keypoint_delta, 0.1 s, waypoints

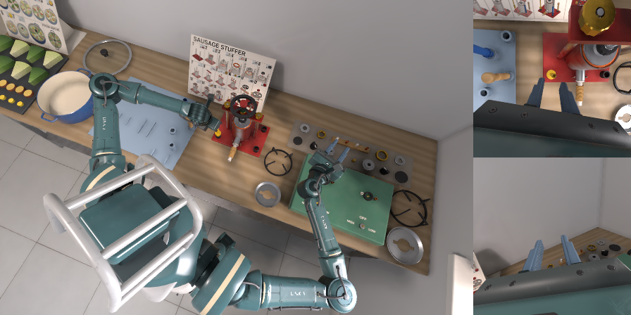R 381 749 329, 65 10 75, 76 0 -65, 35. L -88 916 507, 20 94 29, 83 0 -56, 30. Base. Camera 1081, 2 93 36, 100 -2 0

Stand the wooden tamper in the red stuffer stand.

R500500500 L493496496492500510487499502 B500500500
